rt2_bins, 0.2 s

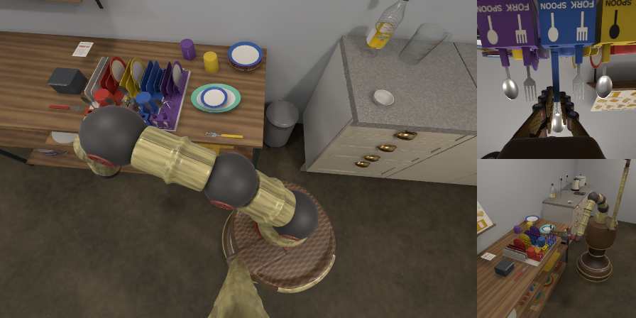R 694 333 183, 86 -51 0, 51 86 0, 13. Base. Camera 31 172 833, 36 -18 -92, -43 -90 1

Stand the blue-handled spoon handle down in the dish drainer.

0 128 127 124 128 128 129 255 128 128 128
